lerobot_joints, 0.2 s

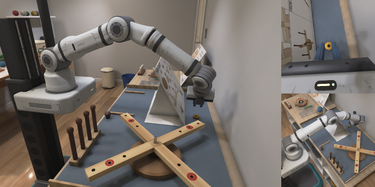R joints 9 63 59 -140 -68 -114, 768 24 94, 4 60 -80, 100 -7 0, 19. Torso joints 522. Base. Camera 663 -793 480, -20 90 -39, 98 21 -1
{"j1.pos": 8.9, "j2.pos": 63.4, "j3.pos": 58.9, "j4.pos": -139.5, "j5.pos": -67.5, "j6.pos": -114.4, "grip.pos": 18, "t1.pos": 521.9, "forward.pos": 0.0, "left.pos": 0.0, "turn_left.pos": 0.0}

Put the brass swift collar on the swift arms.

{"j1.pos": 8.9, "j2.pos": 64.4, "j3.pos": 58.6, "j4.pos": -139.3, "j5.pos": -67.0, "j6.pos": -115.0, "grip.pos": 51, "t1.pos": 522.0, "forward.pos": 0.1, "left.pos": 0.0, "turn_left.pos": 0.0}
